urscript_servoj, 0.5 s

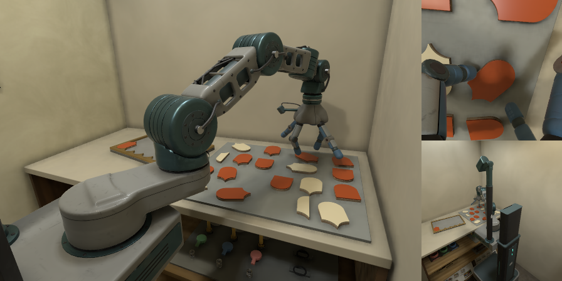R joints 30 -7 55 54 -1 71 15, 678 -287 49, 0 1 -100, 79 -62 -1, 66, tips 0 -42 157, 124 0 138, 0 43 157, -124 0 138. Torso joints 589. Base. Camera -201 -356 379, 84 43 -33, 44 -90 -5
servoj([0.5283, -0.1190, 0.9633, 0.9418, -0.0135, 1.2423, 0.2694])
rq_move(150)
set_thumb([0.000, -0.042, 0.157])
set_index([0.124, 0.000, 0.138])
set_middle([0.000, 0.043, 0.157])
set_ring([-0.124, 0.000, 0.138])
set_torso([0.589])
set_base([0.000, 0.000, 0.0000])

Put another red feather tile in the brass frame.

servoj([0.5306, -0.1308, 0.9594, 0.9982, 0.0040, 1.1802, 0.2630])
rq_move(164)
set_thumb([0.000, -0.037, 0.156])
set_index([0.122, 0.000, 0.139])
set_middle([0.000, 0.035, 0.155])
set_ring([-0.122, 0.000, 0.140])
set_base([0.000, 0.000, 0.0002])
